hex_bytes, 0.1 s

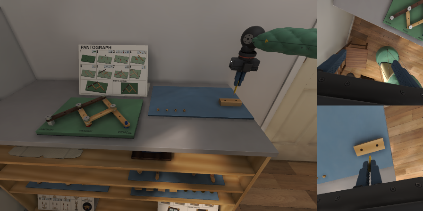R 390 324 667, 0 100 0, 99 0 -11, 6. L -593 -19 337, 0 100 0, 99 0 11, 110. Base. Head -6 34. Camera 467, 0 57 82, 100 0 0

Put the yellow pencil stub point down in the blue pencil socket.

7856F27F8800800800FF9800800800800800800000800800800800800
